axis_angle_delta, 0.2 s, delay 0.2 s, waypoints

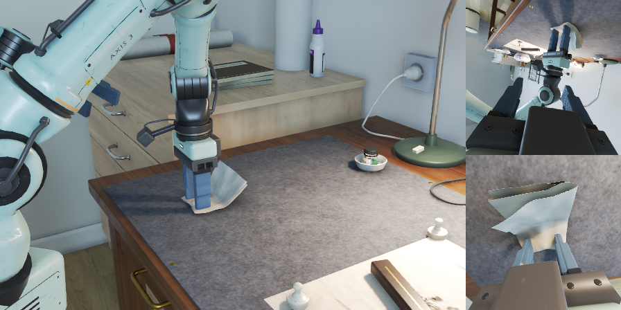R 324 -281 17, -1 0 -100, -75 -67 1, 40. L 320 -100 194, -19 -91 -38, 98 -21 0, 70. Camera -534 -608 464, 89 26 -37, 27 -96 -3

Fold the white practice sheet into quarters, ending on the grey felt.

right position: 0.0 0.0 -0.2; rotation: 0.02 -0.15 -0.99 0.8; gripper: 3.5
left position: 0.0 0.0 0.0; rotation: -0.97 0.19 0.12 0.5
